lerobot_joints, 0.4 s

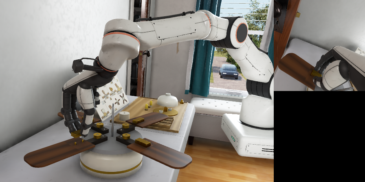R joints -42 51 49 -65 88 60, 715 410 162, 1 -2 -100, 82 -58 2, 17, tips 22 47 177, 34 85 178, 9 85 178, -14 59 84, -31 58 76. Torso joints 417. Base. Camera 497 1046 432, 9 -97 -23, -99 -10 5
{"j1.pos": -41.7, "j2.pos": 51.1, "j3.pos": 49.3, "j4.pos": -64.6, "j5.pos": 88.4, "j6.pos": 59.8, "grip.pos": 12, "thumb_x.pos": 22.0, "thumb_y.pos": 46.5, "thumb_z.pos": 176.5, "index_x.pos": 33.8, "index_y.pos": 84.5, "index_z.pos": 177.8, "middle_x.pos": 9.3, "middle_y.pos": 85.2, "middle_z.pos": 178.0, "ring_x.pos": -14.2, "ring_y.pos": 59.2, "ring_z.pos": 83.8, "little_x.pos": -30.6, "little_y.pos": 57.5, "little_z.pos": 76.3, "t1.pos": 416.7, "forward.pos": 0.0, "left.pos": 0.0, "turn_left.pos": 0.0}

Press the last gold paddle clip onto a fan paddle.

{"j1.pos": -41.5, "j2.pos": 51.4, "j3.pos": 49.6, "j4.pos": -64.4, "j5.pos": 87.6, "j6.pos": 60.4, "grip.pos": 2, "thumb_x.pos": 22.6, "thumb_y.pos": 51.3, "thumb_z.pos": 175.5, "index_x.pos": 33.5, "index_y.pos": 82.3, "index_z.pos": 177.1, "middle_x.pos": 9.2, "middle_y.pos": 83.2, "middle_z.pos": 177.3, "ring_x.pos": -14.7, "ring_y.pos": 59.1, "ring_z.pos": 83.9, "little_x.pos": -30.0, "little_y.pos": 57.5, "little_z.pos": 76.3, "t1.pos": 416.6, "forward.pos": 0.0, "left.pos": 0.0, "turn_left.pos": 0.0}
